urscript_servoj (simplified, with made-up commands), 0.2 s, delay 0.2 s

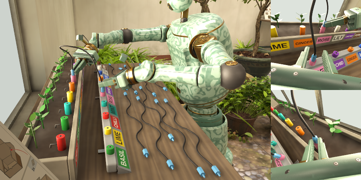R joints 108 -1 -84 59 83 -42 28, 729 169 116, 54 67 -52, 77 -64 -3, 12. L joints 83 83 -71 124 53 -22 42, 607 284 93, 82 -47 -34, -50 -87 -1, 36. Torso joints 137. Base. Camera 647 1224 437, -17 -91 -37, -98 18 1
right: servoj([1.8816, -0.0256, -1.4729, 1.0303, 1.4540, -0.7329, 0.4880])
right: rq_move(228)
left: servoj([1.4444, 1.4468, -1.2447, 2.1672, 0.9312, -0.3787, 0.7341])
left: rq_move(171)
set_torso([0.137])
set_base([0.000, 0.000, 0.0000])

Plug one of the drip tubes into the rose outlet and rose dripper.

right: servoj([1.8727, -0.0474, -1.4789, 0.9921, 1.4902, -0.7646, 0.4606])
right: rq_move(255)
left: servoj([1.4499, 1.4445, -1.2459, 2.1623, 0.9457, -0.3795, 0.7219])
set_torso([0.136])
